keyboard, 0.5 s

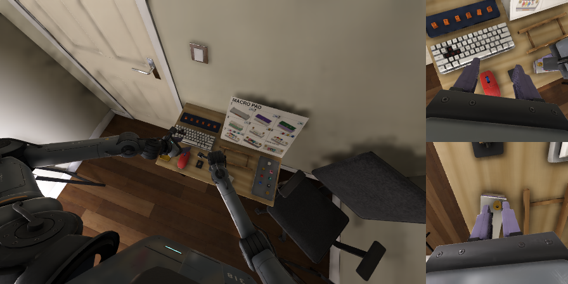R 13 841 166, 0 100 0, 28 0 96, 22. L -152 702 260, 45 81 38, 65 0 -76, 60. Base. Camera 902, 0 93 36, 100 0 0

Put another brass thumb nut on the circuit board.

R> d101 r20 s46 q44 z6
